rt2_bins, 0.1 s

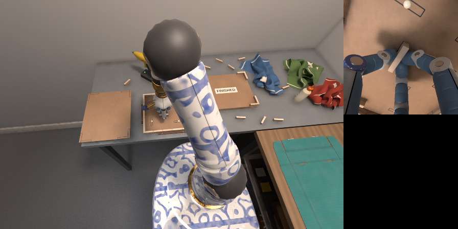R 405 145 15, -9 1 -100, 100 0 -9, 5, tips 0 -15 147, 7 5 145, -6 5 145. Base. Head -6 60. Camera 6 144 702, 49 -5 -87, -10 -100 0

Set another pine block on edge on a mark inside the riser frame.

0 128 128 128 128 128 128 224 128 124 129 133 130 129 123 130 129 128 128 128 128 128
